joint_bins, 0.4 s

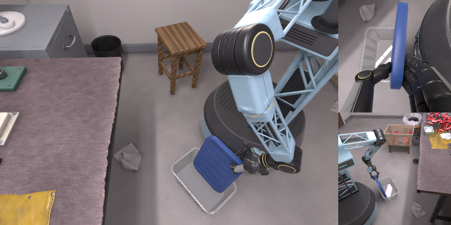R joints -87 98 36 101 73 -68 117, -80 422 315, 48 5 -87, -12 -99 -12, 0, tips 0 -13 175, 30 9 177, 0 7 178, -30 5 178. Torso joints 386. Camera -75 924 1220, 38 -46 -80, -75 -66 2

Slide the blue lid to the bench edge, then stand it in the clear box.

127 130 126 125 128 130 128 0 128 128 128 128 128 128 128 128 128 128 128 128 128
